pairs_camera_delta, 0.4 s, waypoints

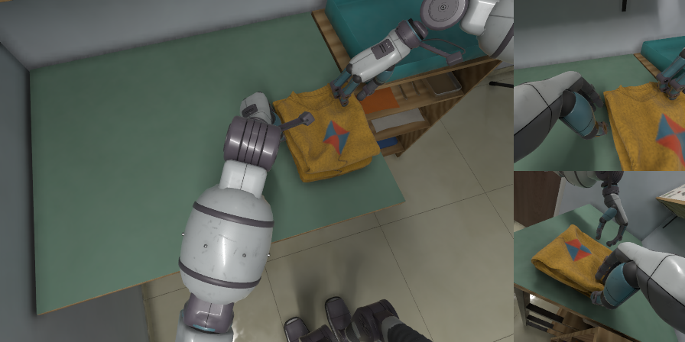R 249 -193 777, -10 41 91, -95 22 -20, 30, tips 22 33 153, 30 83 155, 6 83 154. L 44 -109 743, 38 20 90, 43 83 -36, 38, tips 22 -29 153, 30 -87 155, 6 -87 155. Base. Camera 721, 2 -38 -93

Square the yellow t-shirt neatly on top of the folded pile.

R: position x=+1 y=-7 z=-15 grip=+1 thumb thumb_x=+0 thumb_y=+0 thumb_z=+0 index index_x=+0 index_y=+1 index_z=+0 middle middle_x=+0 middle_y=+0 middle_z=+0 | L: position x=+0 y=+0 z=+0 grip=+1 thumb thumb_x=+0 thumb_y=+0 thumb_z=+0 index index_x=+0 index_y=+0 index_z=+0 middle middle_x=+0 middle_y=+0 middle_z=+0 | base forward=+0 left=+0 turn_left=+0.0
